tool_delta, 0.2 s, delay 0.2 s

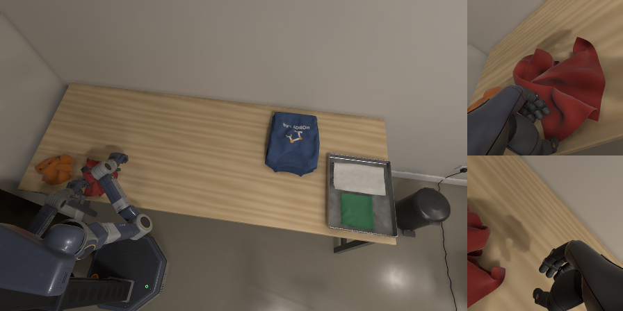R -624 1348 571, 0 100 0, -6 0 100, 26, tips 15 27 124, 21 67 125, 4 67 125, -12 68 122, -27 70 109. L -825 1445 461, -1 100 0, 2 0 -100, 36, tips 15 -21 124, 21 -72 125, 4 -72 125, -13 -74 122, -28 -75 109. Base. Camera 1460, -1 91 42, 100 1 0

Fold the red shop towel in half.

R500500500500500500499t500500500i500500500m500500500r500500500l500500500 L500500505500500500503t500500500i500498500m500499501r500500500l500500500 B500500500
